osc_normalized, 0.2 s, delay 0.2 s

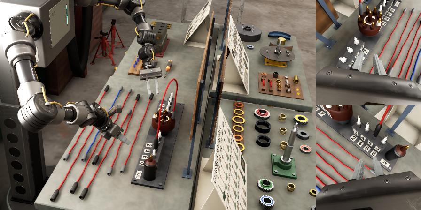R 497 -242 126, 60 29 -75, 70 -65 31, 26. L 542 160 143, 33 -58 -75, -93 -35 -13, 28. Base. Camera 810 -1589 1219, -11 83 -55, 98 18 7

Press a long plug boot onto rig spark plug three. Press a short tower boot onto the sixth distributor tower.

[-0.050, -0.052, -0.028, -0.242, 0.177, 0.165, 0.52, -0.114, 0.113, -0.044, 0.263, 0.089, -0.077, 0.49, 0.000, 0.000, 0.000]
